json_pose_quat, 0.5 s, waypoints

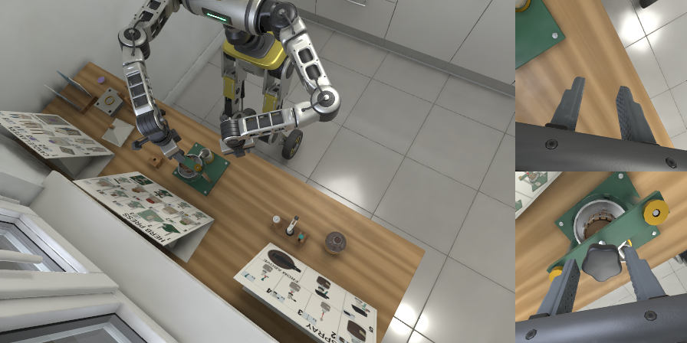R 541 47 221, 0 0 -100, -44 -90 0, 50. L 407 221 149, -10 -9 -99, -70 72 0, 36. Base. Camera 699 616 1128, -24 -29 -93, -51 85 -13
{"right": {"position": [0.541, 0.047, 0.221], "rotation": [0.001, 0.974, -0.227, 0.000], "gripper": 0.050}, "left": {"position": [0.407, 0.221, 0.149], "rotation": [0.062, 0.374, -0.925, 0.024], "gripper": 0.036}, "base": [0.000, 0.000, 0.000]}

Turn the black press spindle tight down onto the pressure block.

{"right": {"rotation": [0.000, 0.948, 0.318, 0.000], "gripper": 0.051}, "left": {"position": [0.408, 0.221, 0.149]}}
